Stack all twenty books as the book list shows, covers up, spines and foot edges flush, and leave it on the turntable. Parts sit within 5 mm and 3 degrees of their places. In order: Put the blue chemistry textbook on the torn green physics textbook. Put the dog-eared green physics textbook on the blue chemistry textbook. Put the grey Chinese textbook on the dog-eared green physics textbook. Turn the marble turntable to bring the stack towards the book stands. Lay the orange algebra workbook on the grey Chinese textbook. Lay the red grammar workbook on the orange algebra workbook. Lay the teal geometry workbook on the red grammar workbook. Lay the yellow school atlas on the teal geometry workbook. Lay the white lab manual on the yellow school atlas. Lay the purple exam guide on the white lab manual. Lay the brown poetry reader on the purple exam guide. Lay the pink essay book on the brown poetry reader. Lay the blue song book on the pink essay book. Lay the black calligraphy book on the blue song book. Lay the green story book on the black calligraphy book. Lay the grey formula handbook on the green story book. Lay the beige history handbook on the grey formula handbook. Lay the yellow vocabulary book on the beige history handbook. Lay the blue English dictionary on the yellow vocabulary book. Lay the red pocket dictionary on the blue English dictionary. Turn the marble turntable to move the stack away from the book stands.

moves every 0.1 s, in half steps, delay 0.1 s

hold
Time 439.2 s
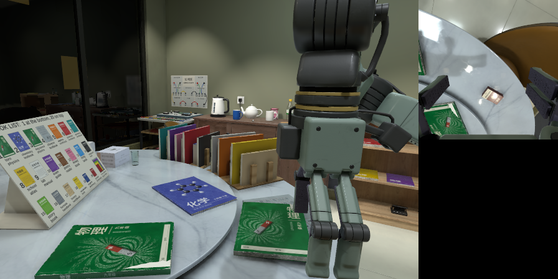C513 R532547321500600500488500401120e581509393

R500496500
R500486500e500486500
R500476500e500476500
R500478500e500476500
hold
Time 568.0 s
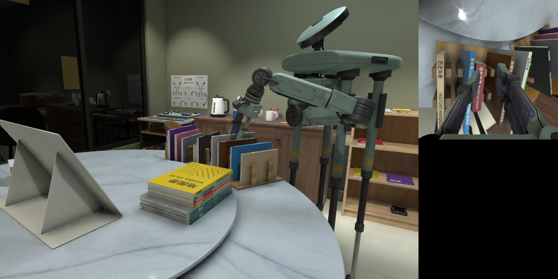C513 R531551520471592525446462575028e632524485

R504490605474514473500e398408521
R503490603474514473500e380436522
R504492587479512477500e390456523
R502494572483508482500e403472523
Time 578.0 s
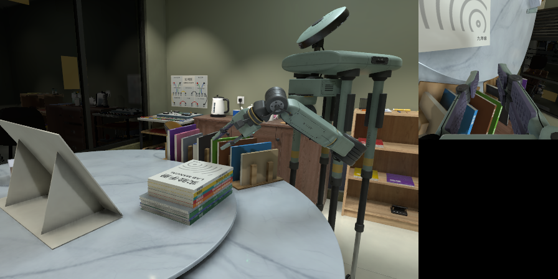C513 R512554490435565539444424534032e629561485

R457494605484500475500
R457494605486500474500
R457494605486500474500
R458494602485500476500e406426503
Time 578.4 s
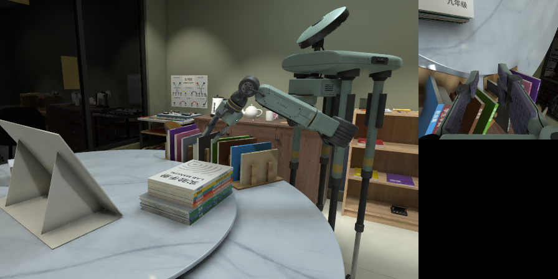C513 R502553514451582529429443542032e613539482

R456494603485502476500
R457494605485502476500
R457494605488500477500
R457494605486500478500
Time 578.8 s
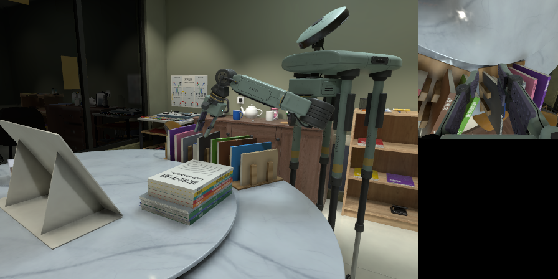C513 R494552533465591521422459547032e596528484

R456494603487500480500
R457494605488500482500
R456494608490500481500
R457494605488500482500
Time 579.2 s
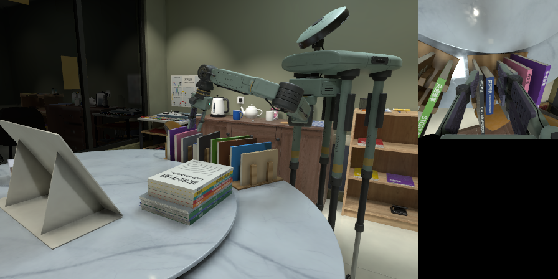C513 R485551555479597513417475550032e573514495

R456492608488500482500e396472594
R457494605490500485500
R458494604492500486500
R458494604492500489500
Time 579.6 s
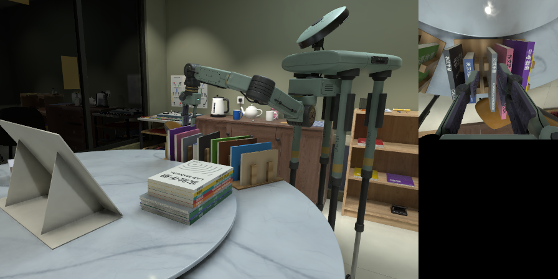C513 R476549576492600505415490551032e551508515

R461494601493500490500
R466496589493500492500
R474498571497500495500
R486498537
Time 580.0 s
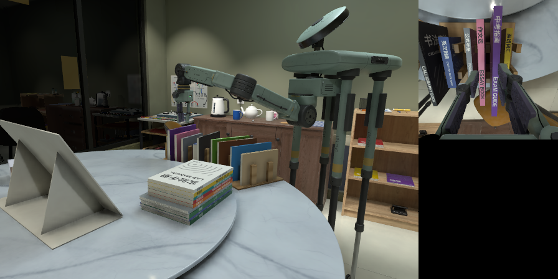C513 R468548596500600500414500552032e537506537

hold
R500500500
hold
hold
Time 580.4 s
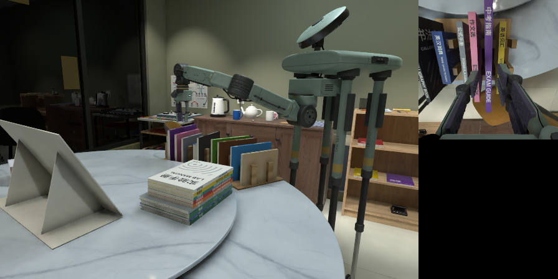C513 R467548599500600500414499552032e535506542

hold
R497520499
R497538499499498498500
R497548499
R500542500
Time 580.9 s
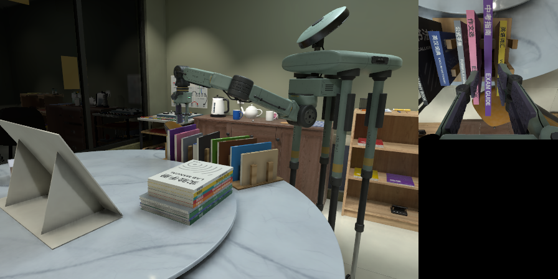C513 R467552599500600500414500551032e535508542

R500536500
R500528500
R500516500
hold
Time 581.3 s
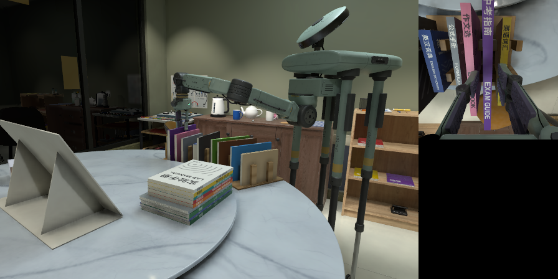C513 R467559599500600500414500551032e534511540

hold
R500500500500500500468
hold
hold
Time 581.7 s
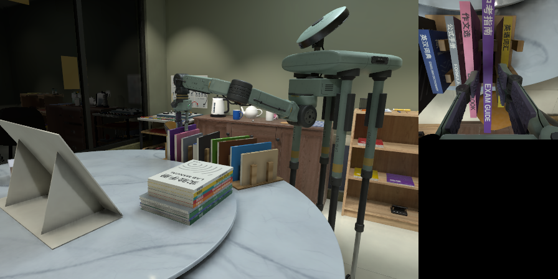C513 R467560599500600500414500551031e534511540

hold
hold
hold
hold
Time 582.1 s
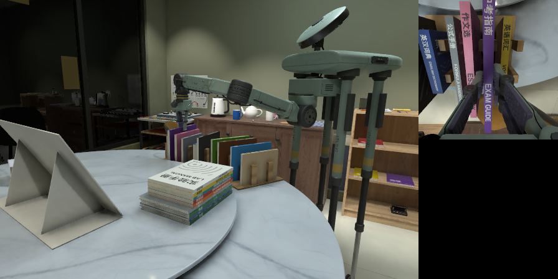C513 R467560599500600500414500551014e534511540

hold
R500494500
R500462500
R500424500
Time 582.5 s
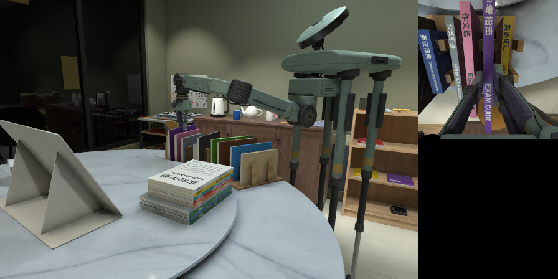C513 R467560599500600500414500551014e534511540

R501392502
R504382498500500504500
R515390481507500512500
R527398461512500523500
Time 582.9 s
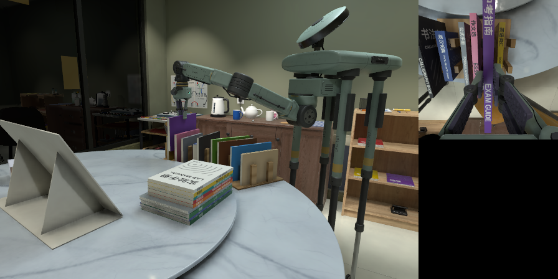C513 R467542599500600500414500551014e536503545

R533412439517500527500e564476400
R533422426519500531500e562508387
R529454410521500530500e566536378
R527486399519502531500e579550373
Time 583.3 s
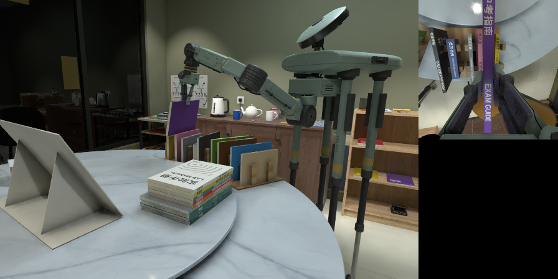C513 R473523588481597511416478550014e547498526

R526506388520500533500
R523512390521500530500
R519518388520500528500e600576403
R518520390517502527500e600574421
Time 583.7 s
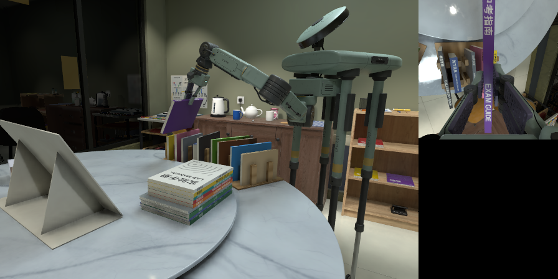C513 R478523567459588524424452545014e566510501

R519526388514500526500e595588433
R520530389516500525500e587600446
R519534392515500524500
R522534393515500524500
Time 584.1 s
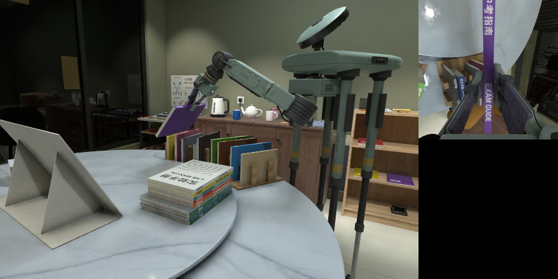C513 R482528544443575534436434539014e585528487

R524534394515500524500
R526534393515500524500
R529532394515500524500
R533532396514500522500
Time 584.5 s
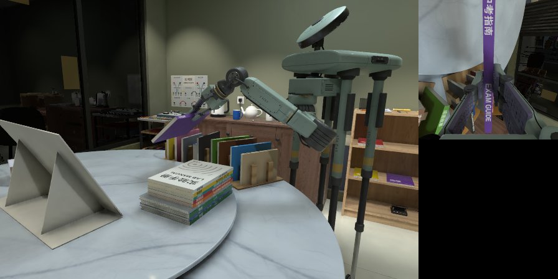C513 R486535522432561541448421532014e601549483

R536530399514500522500
R539530395514498522500
R542528398512498523500
R546530400512500523500
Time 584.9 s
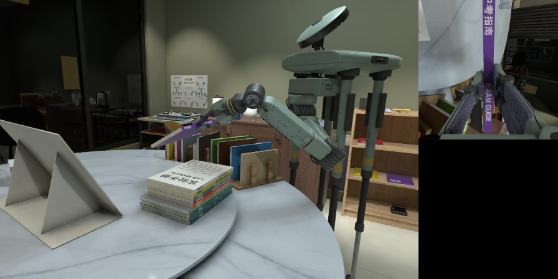C513 R495543498423544547463410522014e615570487

R550528403513500520500
R550528403513500520500
R554528403513498520500
R554528407513498520500
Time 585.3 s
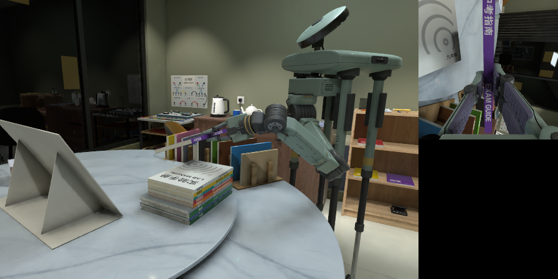C513 R504548480419530550475405516014e618578491

R556524406511500521500
R555524412510500519500
R548520424510500515500
R535514443508498511500
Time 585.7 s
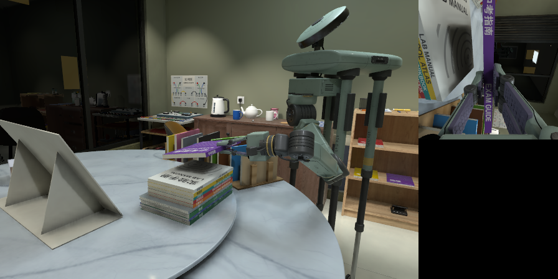C513 R516554460416514552488401508014e620582493

R519506467505500509500
hold
hold
hold
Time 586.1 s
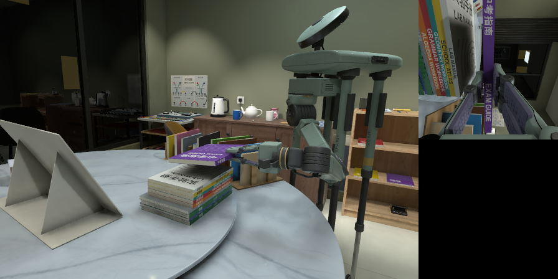C513 R521557452415508552493400504014e619581492

R483514482503500505500
R467532461505500509500
R455548449507500510500
R457548450507498510500
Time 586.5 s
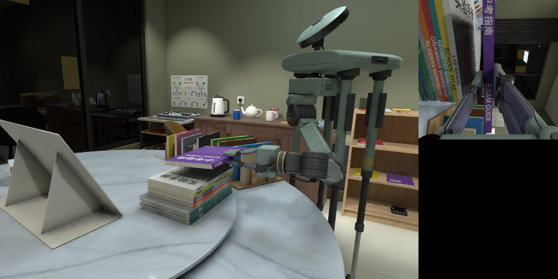C513 R517560448415505552496400503014e615579491

R468544465
R483540482502500504511
R493524495501500502500
R497508499
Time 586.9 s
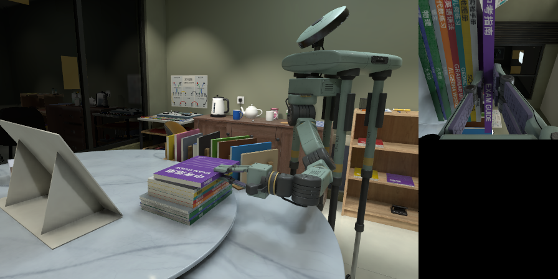C513 R511570441415501552500400500015e604574489

hold
R505502497
R527502483
R548498472499500498500
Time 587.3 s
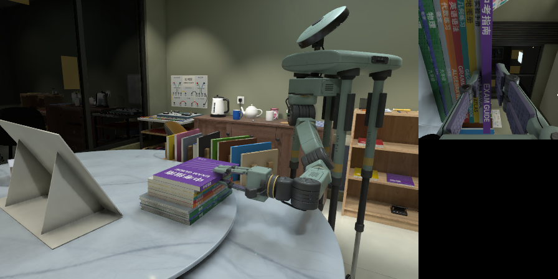C513 R511571441415500552500400500025e604575489

R540484476495500491500
R512470493491500487500
R489474508492500489500
R480490513
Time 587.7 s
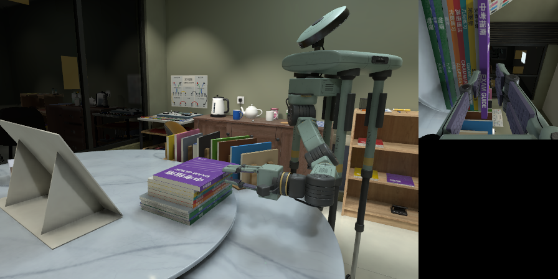C513 R518568437415505552495400503025e607570487

R475500516
R473500517
R476500515
R480500513
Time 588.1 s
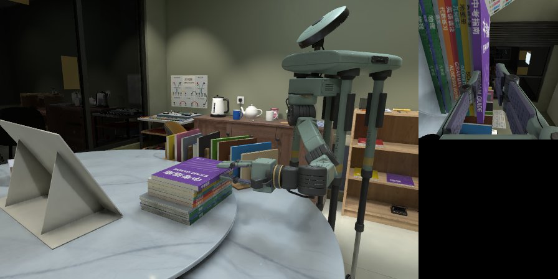C513 R513566440415508552493400505025e607571488

R488500507
R496500502
R521492493
R544480490498500496500
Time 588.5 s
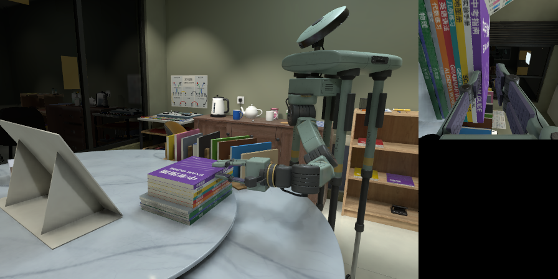C513 R510566441415508552493400505025e606572488

R559458513494500489500
R559442546490500481500e574518506
R555438564486500478500e574514506
R546446557488500482500e560498502
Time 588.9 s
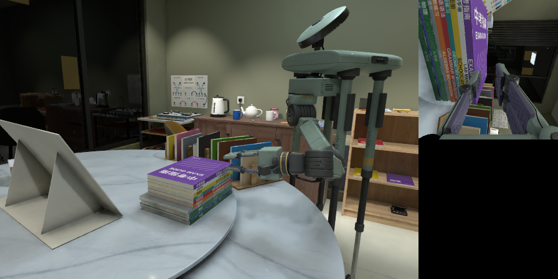C513 R521559445416516551486401508025e616573488

R528468535493502488500e534492500
R512486514
hold
hold
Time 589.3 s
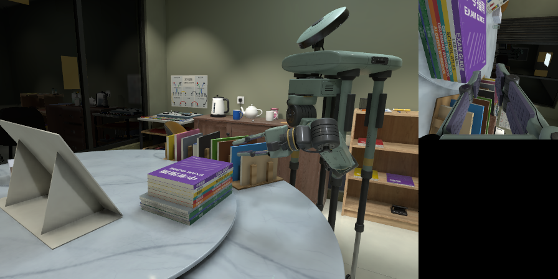C513 R527551453418527550477404514025e625573489

R506500540491506491506
R511502580481510481500
R517502607473512476500
R517504607473512476500
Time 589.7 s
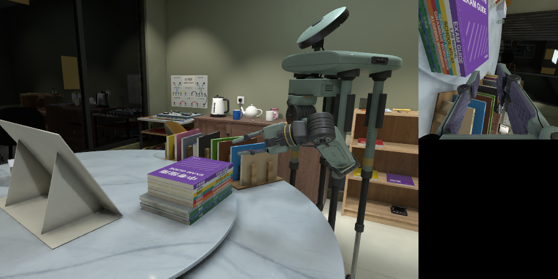C513 R528552460421536551471407521031e627574489

R516504610472514474500
R514504611471516472500
R514502611471516472500
R512504607471514472500
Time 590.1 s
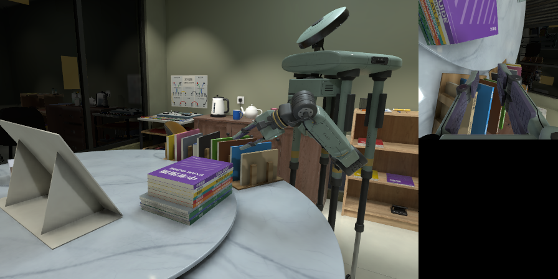C513 R531552483434558548458419542031e634571490

R511504605471514472500
R509502602474514473500
R509502602474514473500
R507502598474516473500
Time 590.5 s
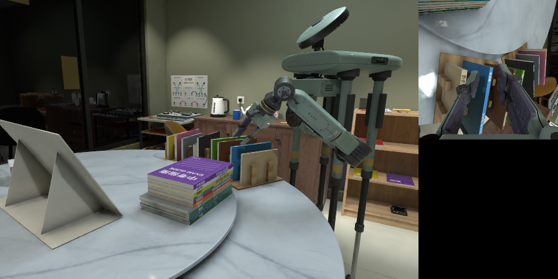C513 R533553504452578539449439560031e634561486

R507502596472516474500
R506502592472514474500e449404485
R505502590471514472500e445380491
R503500582474514473500e432382500
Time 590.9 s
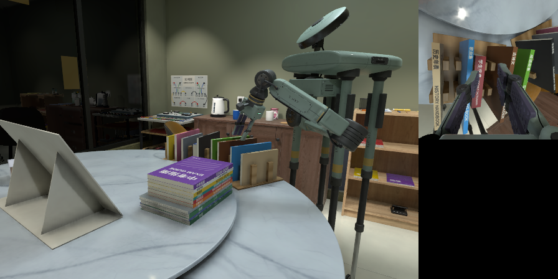C513 R535554524471592526446462576031e625544483

R502500579474514473500e415396507
R501500570475512475500e418400517
R499500557477512478500e433394527
R499500537483508484500e451422527
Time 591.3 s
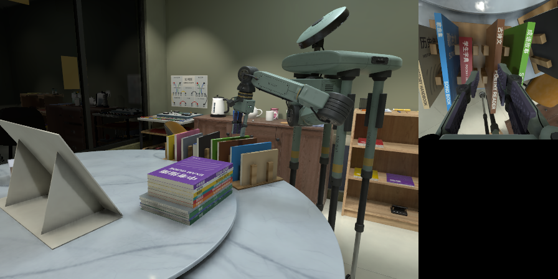C513 R535554540491599508449488585031e610520484

R499500519490504490500e470458516
hold
hold
hold
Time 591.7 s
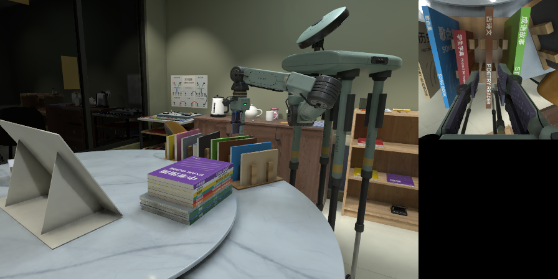C513 R535554545500600500452500588031e603509488

R499518503
R497538504500502500500
R498546501
R500542500
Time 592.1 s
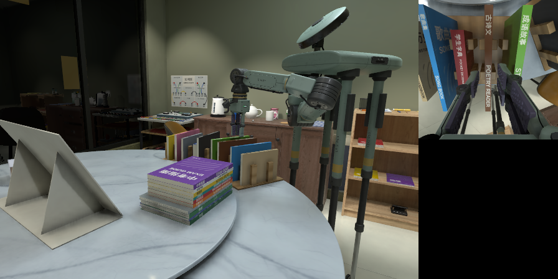C513 R535557545500600500452500588031e603511487

R500536500
R500528500
R500516500
hold
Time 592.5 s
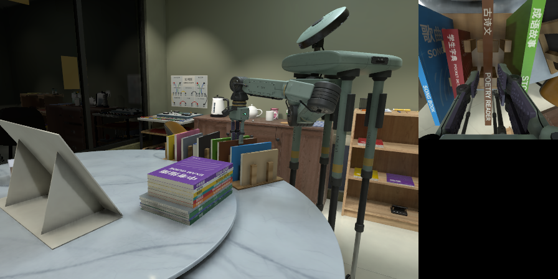C513 R535565545500600500453500588031e602514486

hold
R500500500500500500469
hold
hold
hold
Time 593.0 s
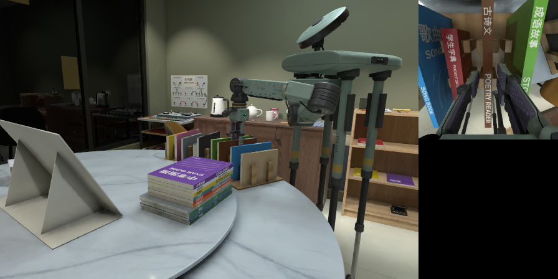C513 R535566545500600500453500588027e602514486

hold
hold
hold
hold
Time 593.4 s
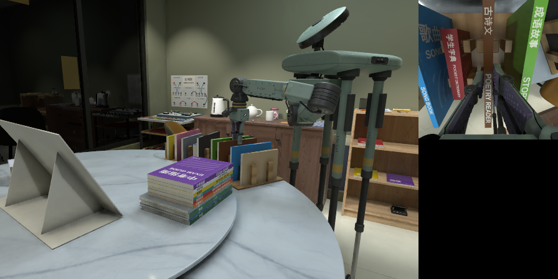C513 R535566545500600500453500588013e602514486

R500494500
R500464500
R500428500
R500398500
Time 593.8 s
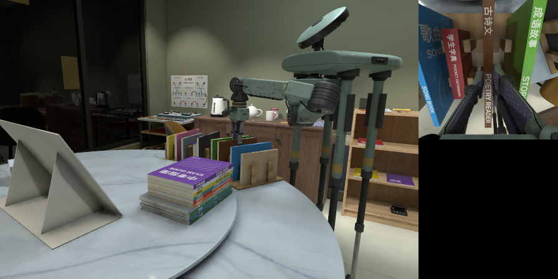C513 R535561545500600500453500588013e603511487

R501394497501500502500
R503414480509496509500
R509444461517494516500e555532484
R511472440523490522500
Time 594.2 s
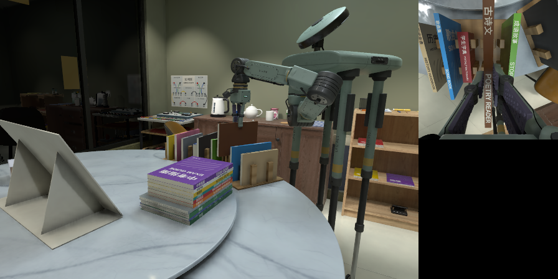C513 R535544544498600502452497588013e605506489

R509488432526490522500
R505494425527490524500
R502494419527490524500
R501496418527490524500
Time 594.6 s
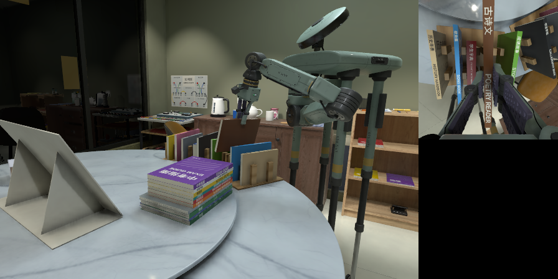C513 R537540531480596520449473582013e621522484

R499496419527490524500
R497496418525488525500
R493498415525488525500
R490498414528488526500
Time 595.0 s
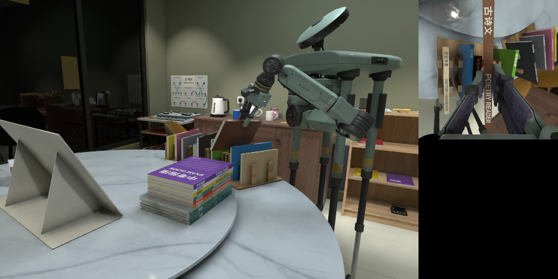C513 R537539514462586535450449570013e633539484

R490498414528490526500
R488498415528490526500
R485498417528490526500
R482506416528488526500
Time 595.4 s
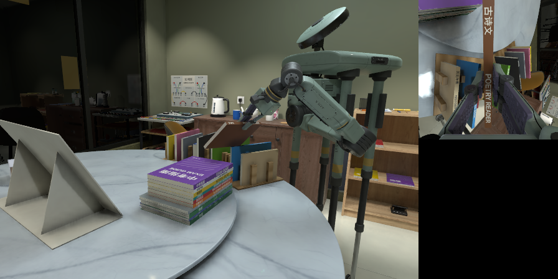C513 R535539496445569547457428555013e636553486

R481516419525488525500
R478524421525488525500
R475528420528488526500
R471532420529490528500
